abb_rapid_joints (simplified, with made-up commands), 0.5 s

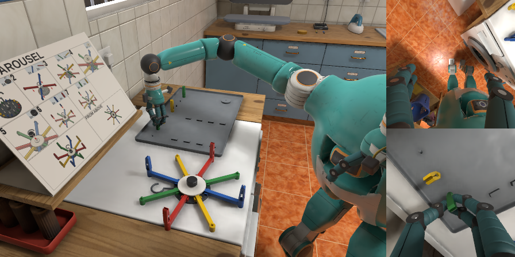R joints 98 104 -79 78 -74 84 74, 466 -587 43, 0 0 -100, -21 98 0, 0, tips 0 -10 144, 12 11 147, -12 2 144. L joints 118 64 -43 124 -58 112 6, 346 136 206, 0 0 -100, 0 -100 0, 126, tips 0 75 145, 12 -74 147, -12 -74 147. Torso joints 381. Base. Camera 807 272 589, -43 -73 -54, -86 51 -1
T_ROB_R: MoveAbsJ [97.6,104.5,-79.1,77.8,-73.7,83.9,74.2], v10, fine, tool0;
T_ROB_R: g_MoveTo 0.0;
T_ROB_R: Set_thumb [0.0,-9.9,144.2];
T_ROB_R: Set_index [11.5,11.0,146.9];
T_ROB_R: Set_middle [-11.5,2.2,144.3];
T_ROB_L: MoveAbsJ [117.9,64.0,-43.0,123.8,-58.3,112.1,6.1], v10, fine, tool0;
T_ROB_L: g_MoveTo 126.1;
T_ROB_L: Set_thumb [0.0,75.1,145.4];
T_ROB_L: Set_index [11.5,-74.1,146.5];
T_ROB_L: Set_middle [-11.5,-74.1,146.5];
Set_torso [381.0];
Set_base [0.0,0.0,0.0];

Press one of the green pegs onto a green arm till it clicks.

T_ROB_R: MoveAbsJ [101.6,104.6,-74.9,75.7,-75.9,92.2,74.7], v100, fine, tool0;
T_ROB_R: Set_thumb [0.0,10.5,133.7];
T_ROB_R: Set_index [11.5,-12.5,135.0];
T_ROB_R: Set_middle [-11.5,-10.8,137.3];
Set_base [0.0,-0.1,0.0];
